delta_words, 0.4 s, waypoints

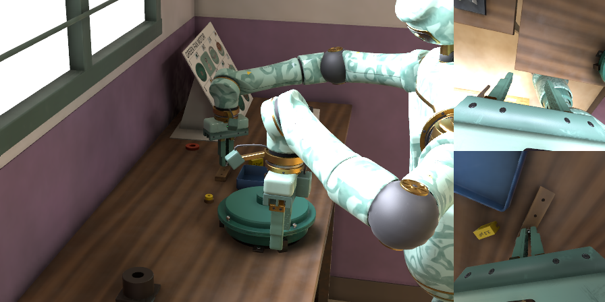R 6 775 1870, 0 100 0, -91 0 -42, 8. L 99 611 1154, -2 100 -1, 25 2 97, 66. Base. Camera 801, 0 37 93, 100 -1 0

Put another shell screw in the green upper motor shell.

R right 3 up 49 near 27 tipaway 0 close 8 L right 0
